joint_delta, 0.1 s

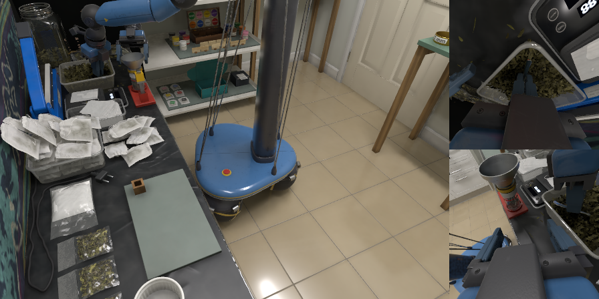R joints -9 11 58 61 -73 -105, 457 33 72, -3 85 -53, 100 3 1, 94. L joints -11 18 63 8 -65 152, 581 93 55, 24 -17 -96, 59 81 0, 6. Torso joints 776. Base. Camera 164 1178 595, -5 -75 -66, -100 6 1

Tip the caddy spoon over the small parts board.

L517450573545536468494 B500500500
